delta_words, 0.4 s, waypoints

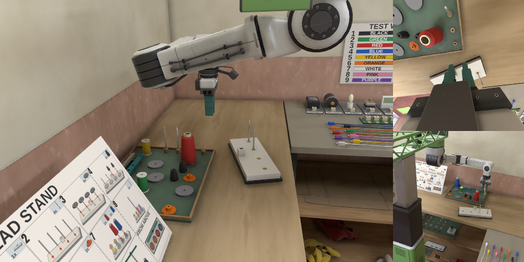R 32 370 1091, 0 100 0, 17 0 98, 20. Base. Camera 548, -2 38 93, 100 4 0

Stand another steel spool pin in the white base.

R left 121 down 27 away 17 tipaway 0 B500500500
